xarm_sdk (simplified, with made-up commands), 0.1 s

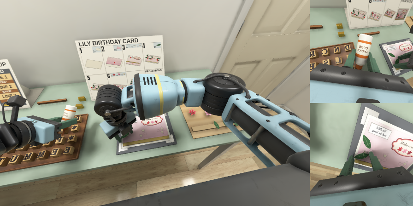R 432 70 30, 0 -1 -100, 53 -84 0, 45. L 488 261 109, 67 -33 -66, -43 -90 0, 33. Base. Head -10 49. Camera 199 -14 478, 64 -12 -76, -18 -98 0
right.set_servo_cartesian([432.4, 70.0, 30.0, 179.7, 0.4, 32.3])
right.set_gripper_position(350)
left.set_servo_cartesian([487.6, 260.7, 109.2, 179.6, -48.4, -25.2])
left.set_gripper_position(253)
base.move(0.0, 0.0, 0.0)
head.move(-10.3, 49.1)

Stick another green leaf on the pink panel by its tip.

right.set_servo_cartesian([433.4, 69.8, 26.0, 179.7, 0.4, 32.3])
right.set_gripper_position(331)
left.set_servo_cartesian([487.7, 260.7, 109.5, 179.6, -48.5, -25.2])
left.set_gripper_position(181)
base.move(0.1, -0.1, 0.0)
head.move(-10.2, 49.1)
